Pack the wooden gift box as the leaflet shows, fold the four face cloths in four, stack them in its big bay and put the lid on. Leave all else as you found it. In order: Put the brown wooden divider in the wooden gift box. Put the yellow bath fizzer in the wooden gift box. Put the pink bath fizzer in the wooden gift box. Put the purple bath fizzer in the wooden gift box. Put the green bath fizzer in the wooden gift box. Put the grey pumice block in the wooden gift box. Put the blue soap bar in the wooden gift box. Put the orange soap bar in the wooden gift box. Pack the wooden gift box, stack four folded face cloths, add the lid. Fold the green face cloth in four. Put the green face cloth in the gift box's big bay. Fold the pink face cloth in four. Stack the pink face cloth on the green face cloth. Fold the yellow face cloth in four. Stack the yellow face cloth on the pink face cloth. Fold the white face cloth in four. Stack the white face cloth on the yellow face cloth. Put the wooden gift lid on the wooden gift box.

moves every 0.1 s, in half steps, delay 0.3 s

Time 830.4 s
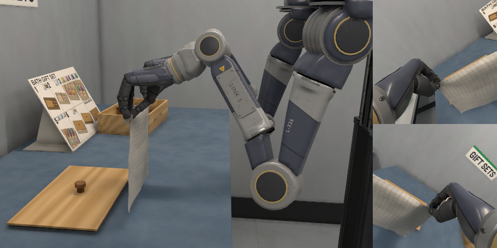C515 R473555519461592498408461507000t516533623i521546624m506548626r487547622l472549609e559579545 L469555465462592508592539493000t515462623i522452625m506454625r487453622l473451609e548579425

R504524499499500498500 L504524501500500498500
R513522499499500496500 L513522499499500496500
R521520499500500494500 L521520497500500494500
R526520496500500494500 L525520498500500494500
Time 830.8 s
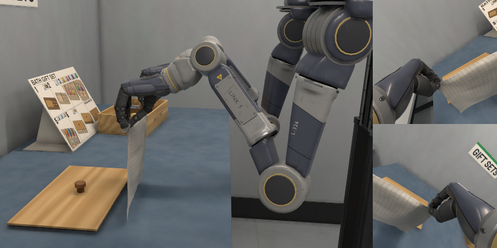C515 R473560519462593498408462507000t516533623i521546624m506548626r487547622l472549609e562580544 L469560465463593508592538494000t515462623i522452625m506454625r487453622l473451609e552580425

R528520497500500494500 L527522499500500494500
R532524498500500494500 L532522498499500496500
R533526498500500494500 L534526496499500496500
R536526497t503532485 L536528497500500494500
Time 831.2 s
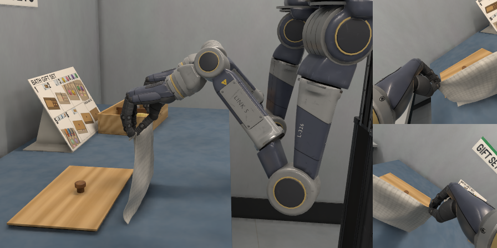C515 R477565519467594497406467507000t516533623i521546624m506548626r487547622l472549609e567581542 L473565464467594508594533493000t515462623i522452625m506454625r487453622l473451609e556581425

R536526497499500496500 L536526497500500494500
R536530497500500494500 L536528497500500494500
R538532497500500492500 L536530497500500494500
R540532498501500490500 L538534497498500491500
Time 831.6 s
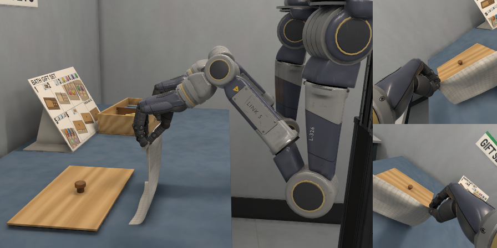C515 R484570518470595497405471507000t516533623i521546624m506548626r487547622l472549609e576583539 L480570464471595508595529493000t515462623i522451625m506454625r487453622l473451609e566583426

R540532498501500490500 L540534496499500489500
R540534496498500491500 L540534498499500489500
R540534496498500491500 L540534498498500491500
R540534498501500490500 L540532496498500491500
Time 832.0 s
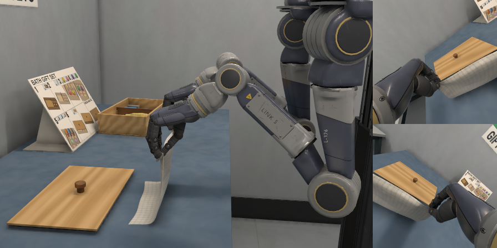C515 R493577518477597497403477507000t516533623i521546624m506548626r487547622l472549609e587583535 L489577463477597507597523493000t515462623i522451625m506454625r487453622l473451609e577583427

R538530497501500490500 L540530496501500490500
R538530497499500489500 L538530497501500490500
R540530498498500491500 L538530497498500491500
R540528496500500492500 L540528498498500491500e551480509
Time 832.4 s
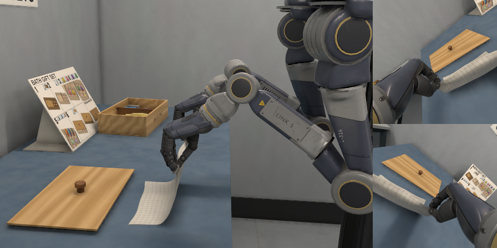C515 R502584517484599496402484507000t516533623i521546624m506548626r487547622l472549609e598581531 L498584463484599506598516493000t515462623i522451625m506454625r487453622l473451609e589581429

R538526495500500492500 L540526498500500492500e549478509
R536522497500500492500e537482483 L536524497500500492500
R533520498501500490500e533484484 L534520496500500492500
R532516498498500491500 L532516496498500491500
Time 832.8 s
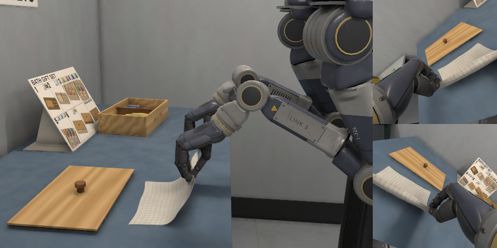C515 R510590516490599495401491507000t516533623i521546624m506548626r487547622l472549609e609577527 L506590462491599506599509493000t515462623i522451625m506454625r487453622l473451609e600577430

R532514498498500491500 L532514498498500491500
R525512498500500494500 L525512498500500494500
R517508498501500496500 L517510498499500496500
R509506498 L508506500
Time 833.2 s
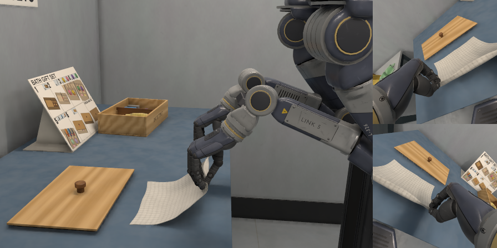C515 R518594516497600495400497507000t516533623i521546624m506548626r487547622l472549609e617573524 L514594461497600505600503493000t515462623i522451625m506454625r487453622l473451609e608573430

L504502501500500498500
hold
hold
hold
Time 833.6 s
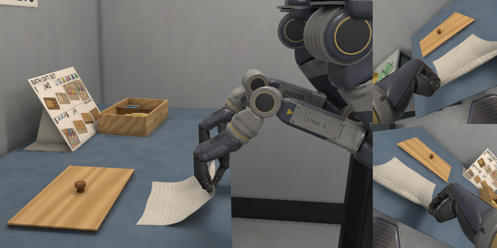C515 R521595515499600495400500507000t516533623i521546624m506548626r487547622l472549609e620571523 L517595461500600505600500493000t515461623i522451625m506454625r487453622l473451609e612571430

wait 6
R491502502 L490502499
R481502501 L479504501
R469504500 L469504500
R460504502 L460504502
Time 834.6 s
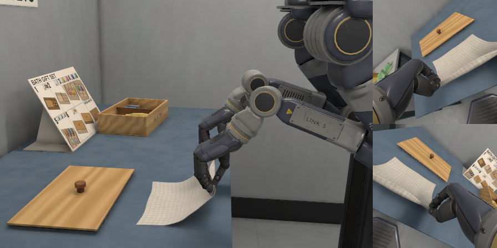C515 R521595515499600495400500507000t516533623i521546624m506548626r487547622l472549609e620571523 L517595461500600505600500493000t515461623i522451625m506454625r487453622l473451609e612571430

R456504503 L458506502
R456506501 L458506502
R456508501 L456508501
R456510501 L454510503
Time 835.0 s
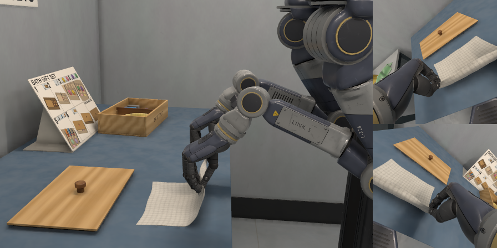C515 R514596516500600495400500507000t516533623i521546624m506548626r487547622l472549609e612576525 L510596462500600505600500493000t515461623i522451625m506454625r487453622l473451609e603576431

R454512503 L454510501
R454512503 L456512501
R458514502 L458514502501500502500
R463516501500500502500 L462516503
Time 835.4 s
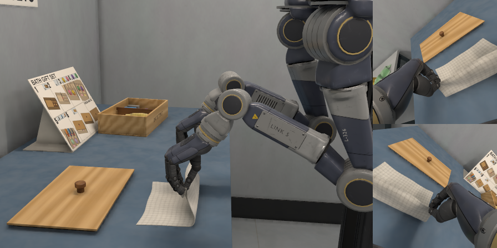C515 R504597516500600495400500507000t516533623i521546624m506548626r487547622l472549609e600580529 L500598462501600505600500493000t515461623i522451625m506454625r487453622l473451609e592580430

R467518502499500504500 L467520502500500502500
R468522502 L469522500499500504500
R471524501501500504500 L471522501501500504500
R471522501501500504500 L471522501501500504500
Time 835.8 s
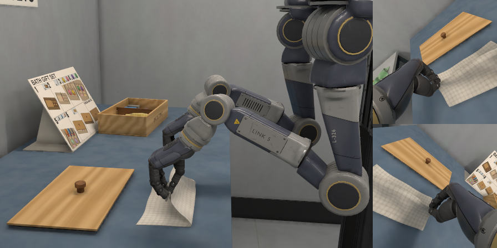C515 R494600517499600495400500507000t516533623i521546624m506548626r487547622l472549609e590582533 L491601462500600505600500493000t515461623i522451625m506454625r487453622l473451609e583582429

R475520502501500504500 L475520502501500504500
R477520502501500504500 L479520503501500504500
R483522502499500504500 L483520502501500504500
R485520500499500504500 L485520500501500504500
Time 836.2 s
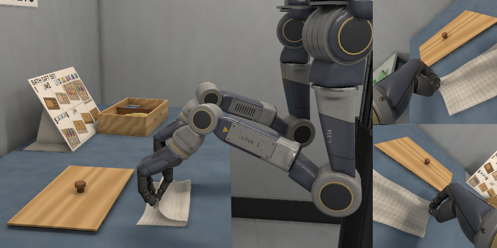C515 R487605517497600495400497507000t516533623i521546624m506548626r487547622l472549609e587583535 L484605462498600505600503493000t515461623i522451625m506454625r487453622l473451609e579583428

R487520501501500504500 L487520501499500504500
R490518499 L492520500
R498518500500500500500 L498518501
R502516500 L502514500
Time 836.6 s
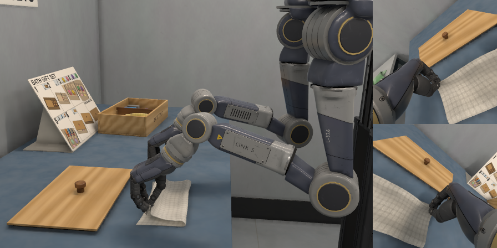C515 R483610517494600495400494507000t516533623i521546624m506548626r487547622l472549609e585583536 L479610463495600506600506493000t515461623i522451625m506454625r487453622l473451609e577583428

R504516499499500498500 L504514499500500498500
R506514500 L506516500501500496500
R506512500500500498500 L504512499
R504510501500500498500 L504508499500500498500
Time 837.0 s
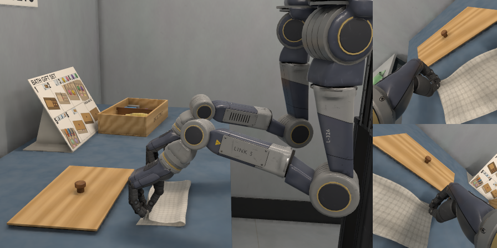C515 R482613517494600495400494507000t516533623i521546624m506548626r487547622l472549609e585583535 L479613463495600505600506493000t515461623i522451625m506454625r487453622l473451609e577583428

R502506499500500498500
hold
L500502500
hold
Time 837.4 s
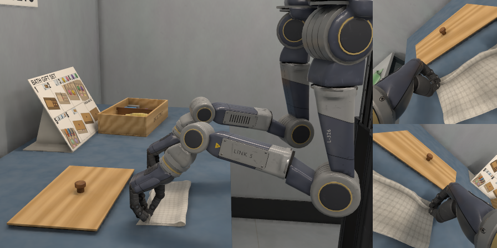C515 R483615517496600495400496507000t516533623i521546624m506548626r487547622l472549609e586583535 L480615463497600506600504493000t515461623i522451625m506454625r487453622l473451609e578583428

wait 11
Rt503532486i497483491
Rt502526490i498490495m498494496r500504500l500503501 Lt503478490i498514493m499505496r500497500l499497500
Rt500511497i500507501m498506499r500508500l499509501 Lt501494498i499496500m498493499r500492500l499491501
Rt499499501i499516502m499510499r499519502l500515501 Lt500507501i500487500m499485500r499481502l499483501
Rt500491502i496516501m500518501r500514501l500512500 Lt500511502i501485501r500485501l500487500
Rt500489503i498515500r500508499 Lt500513503i501487499m500486501r501492499l501494499
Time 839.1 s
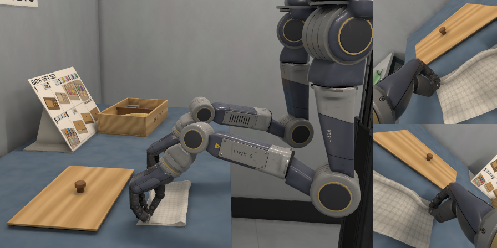C515 R483615517496600495400496507000t516533623i523546624m506548626r487548622l472550609e586583535 L479616463497600506600504493000t515461623i521451625m506453625r487452622l473450609e578583428

Rt500495501i499507500m499507501r501502498l501504499 Lt500506501i500495499m500494500r501498498l501497499
Ri500502500m500501500r500501499 Li500500499r500499499
hold
Rl500501500 L502502500i500501501
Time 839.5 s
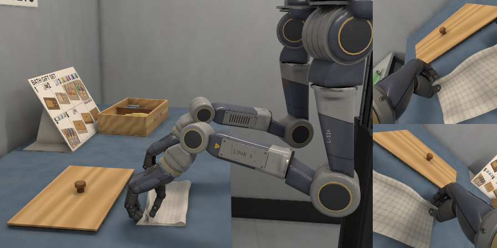C515 R483616517496600495400496507017t515530624i521562625m504563625r487564622l472564610e586583535 L479616463497600506600504493018t515470624i521436626m504438625r487436622l472435610e578583428

hold
hold
R502502500
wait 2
L502504500
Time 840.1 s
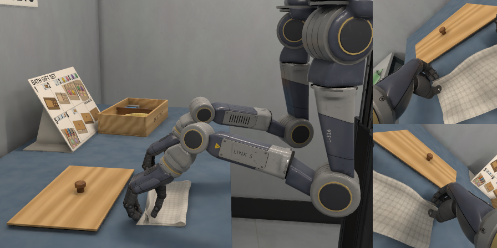C515 R483616517496600495400496507020t515529625i521564625m504565626r487565621l472566609e586583535 L479616463497600506600504493021t515471624i521436626m504435625r487435621l473433609e578583428

Lt500502500i500498499m500498500r500498500l500498500
R500502500 L500500498
L500494498498500500500t500501500i500498500
L498488500499500498500
Rt500498500i500502500m500502500r500502500l500502500 L498482500
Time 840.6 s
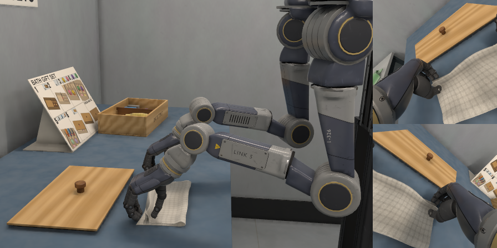C515 R483616517496600495400496507020t515529625i521564625m504565626r487565621l472566609e586583535 L480616463497600506600504493022t515472624i521435625m504434625r487434621l473432609e578583428

R502496500 L498478500500500498500
R500490500500500498500l500502500 L500478498501500496500t500503500i500497500m500497500r500497500l500497500
R500486500 L500478494
R500484500499500498500 L499476487499500498500
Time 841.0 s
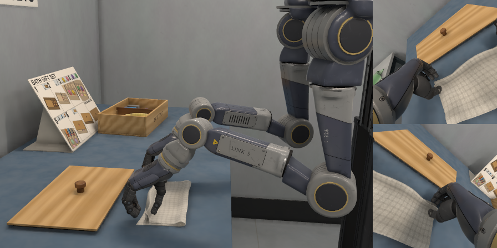C515 R483615517496600495400496507023t515528625i521566625m504566626r487566621l472568609e585583535 L479612463498600505600502493024t515473624i521433625m504433625r487433621l473431609e575583428

R500484502499500498500 L504474478
R500484502t500497500i500503500m500503500r500503500l500503500 L506472469498500500500
R500484500500500498500 L507472465
R504482501500502498500 L506472462t500503500i500497500m500497500r500497500l500496500
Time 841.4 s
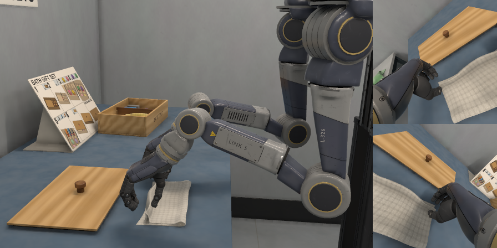C515 R483612517498600495400498507024t515527625i521566625m504567626r487567621l472569609e584583536 L479607461500600505600500493030t515475624i521431625m504430625r487430621l473429609e573583427

R512480501500506498500 L506474460498500500500
R521478499500508500500 L508478459
R527478499500510500500 L510484453498500501500
R531478500502512500500t500498500i500502500m500502500r500502500l500502500 L511490449
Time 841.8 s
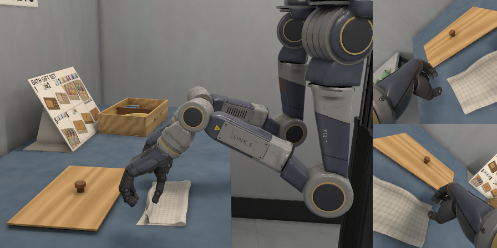C515 R483608518499600495400500509030t515524625i521569625m504569626r487569621l472571609e581583537 L480600452500600504600500493034t515477624i521428625m504428625r487428621l473426609e573583428

R533484498502512500500 L511492447498500500500
R536492497500512500500l500502500 L509492447496500499500
R540500498500512500500 L509494449
R542504498500512500500 L511494449498500500500
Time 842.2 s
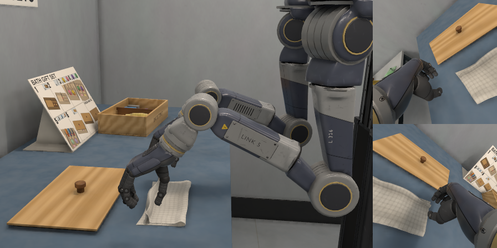C515 R489603517498600496401499517032t515524625i521570625m504570626r487570621l472572609e584583536 L482597442500600503600501493036t515478624i521428625m504427625r487427621l473425609e575583429

R535504499500510500500 L509494457498500500500
R527504499502506500500 L508496469
R515504500 L504498484
R504502501500502500500 L501500496
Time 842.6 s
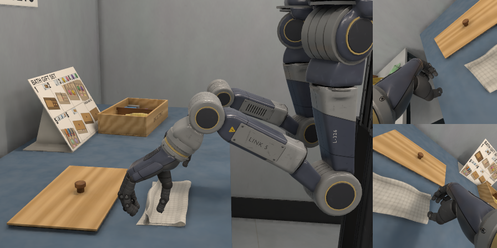C515 R497603517498600496403499526034t515523625i521571625m504571626r487571621l472574609e593582533 L484596431500600501600500493036t515478624i521428625m504427625r487427621l473425609e576583430

hold
hold
hold
R504506499t500501500i500499500m500499500l500499500
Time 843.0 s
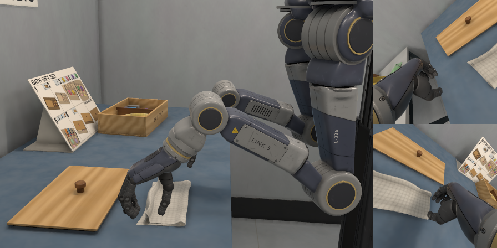C515 R500603517497600496404498528034t515523625i521571625m504571626r487571621l472574609e597581532 L484595428500600501600500492036t515478624i521428625m504427625r487427621l473425609e576583430

R508514500500502500500
R513520499500504502500
R515524500501504502500
R514526502501504502500
R514526502501504502500e529490483
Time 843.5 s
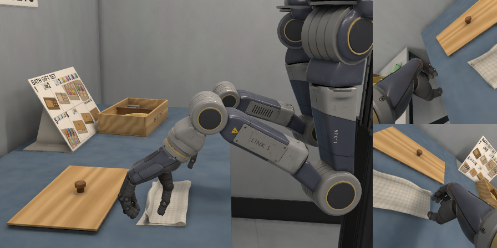C515 R500604517497600496404499529032t515523625i521571625m504571626r487571621l472573609e598581531 L484595428500600500600500493036t515478624i521428625m504427625r487427621l473425609e576583430

R510524501500504502500
R506522500
R504520499
R502518500
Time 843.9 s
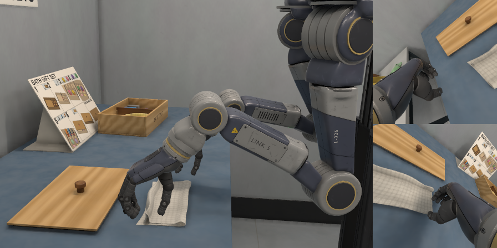C515 R503610517496600497405497532032t515523625i521570625m504570626r487571621l472573609e605579529 L484595428500600500600500493036t515478624i521428625m504427625r487427621l473425609e576583430

R502518500
R502516500
R502512500
R502510500
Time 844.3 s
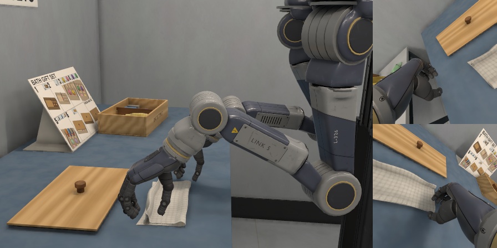C515 R504614517495600497406496533032t515523625i521570625m504570626r487571621l472573609e607578527 L484595428500600500600500493036t515478624i521428625m504427625r487427621l473425609e576583430

R502510500
R502510500
R500508500
R500506500
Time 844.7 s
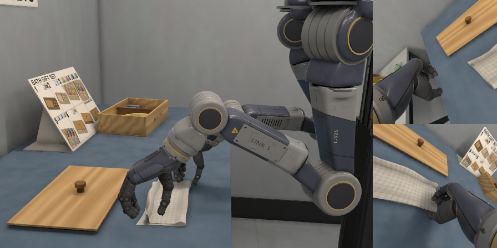C515 R504617517495600497406496533032t515523625i521570625m504570626r487571621l472573609e608578527 L484595428500600500600500493036t515478624i521428625m504427625r487427621l473425609e576583430

hold
hold
hold
hold
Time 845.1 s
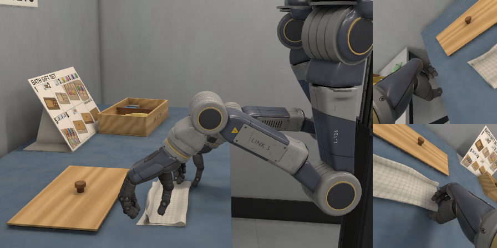C515 R504618517495600497406496533032t515523625i521570625m504570625r487571621l472573609e608577527 L484595428500600500600500493036t515478624i521428625m504427625r487427621l473425609e576583430

Rm499501500
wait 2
Rt500505500i500495500m500495500r500495500l500495500
hold
R502504500t500506500i500495500r500495500l500495500
Rt500506500i500494500m500495500r500495500l500495500
Rt500505500m500495500r500495500l500495500
Rt500506500i500494500m500495500r500495500l501495500
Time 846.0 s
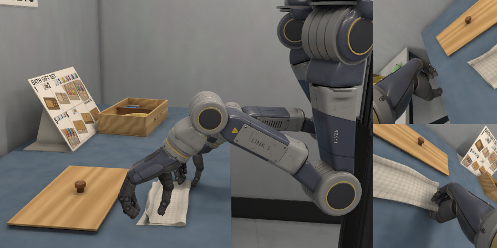C515 R504618517495600497406496533024t515527625i521566626m504567625r487567621l472568609e608577527 L484595428500600500600500493036t515478624i521428625m504427625r487427621l473425609e576583430

Rt500506500i500494500m500495500r500495500l501495500
Rt500505500i500494500m500495500r500495500l500495500
Rt500506499i500493499m500495500r500495500l500495500
Rt500506499i500493499m500495500r500495500l500495500
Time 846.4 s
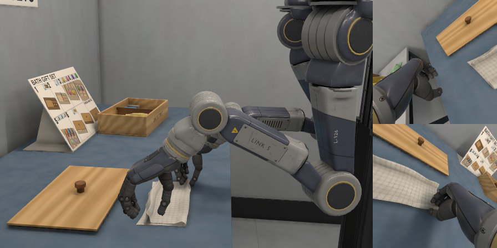C515 R504618517495600497406496533013t515533625i521560626m504562625r487561622l472563609e608577527 L484595428500600500600500493036t515478624i521428625m504427625r487427621l473425609e576583430

Rt500506500i500494500m500495500r500495500l500495500
Rt500505500i500495500m501499500r500495500l500495500
Rt500507499i499494498r500495500l500495500
Ri499497499m500498499r500494500l500495500
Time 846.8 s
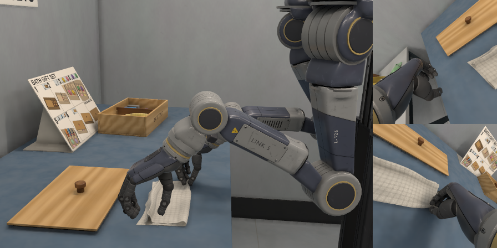C515 R504618517495600497406496533003t515538625i522553626m503558626r487555622l472556609e608577527 L484595428500600500600500493036t515478624i521428625m504427625r487427621l473425609e576583430

Rt502518494i499491497m500494498
Rt504530486i498485493m500491496
Rt505539479i498479490m501489495
Rt505538480
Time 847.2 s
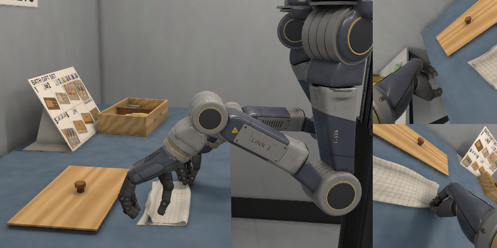C515 R504618517495600497406496533001t514538626i521551626m504557625r487548622l472550609e608577527 L484595428500600500600500493036t515478624i521428625m504427625r487427621l473425609e576583430

Ri494484492
Ri497481491
R502502500
hold
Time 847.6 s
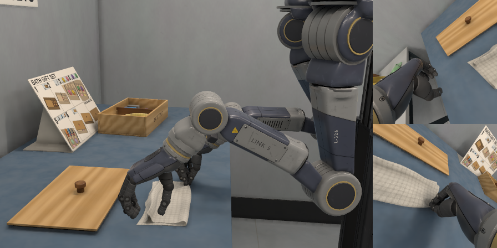C515 R505618517495600497406496533000t513544624i521549625m504554624r487547622l472549609e608577527 L485595428500600501600500493036t515478624i521428625m504427625r487427621l473425609e576583430

R502504500t507533482
hold
hold
hold
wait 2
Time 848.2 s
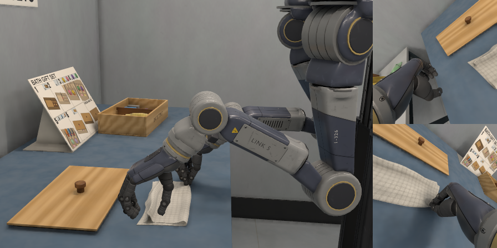C515 R505618517495600497406496533000t512544624i521549625m504554624r487547622l472549609e609577527 L484595428500600500600500493036t515478624i521428625m504427625r487427621l473425609e576583430

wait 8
R502500500
R502496500
R500492498
R499490498500500498500
R498488500
R498488500
R500488500
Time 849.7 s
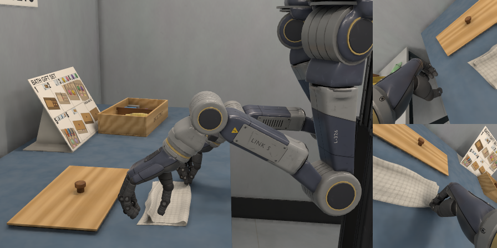C515 R505617517495600497406497533000t512544624i521549625m504554624r487547622l472549609e609577527 L484595428500600500600500493036t515478624i521428625m504427625r487427621l473425609e576583430

R500488500499500498500
R498490500
R498492500
hold
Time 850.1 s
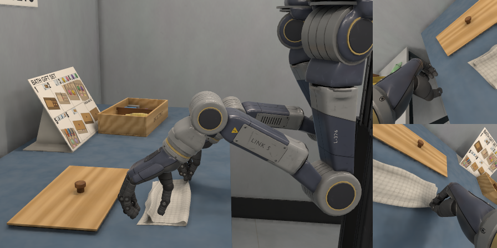C515 R504614517496600497405498533000t512544624i521549625m504554624r487547622l472549609e607578528 L484595428500600500600500493036t515478624i521428625m504427625r487427621l473425609e576583430

hold
hold
hold
hold
R497500497500494500500
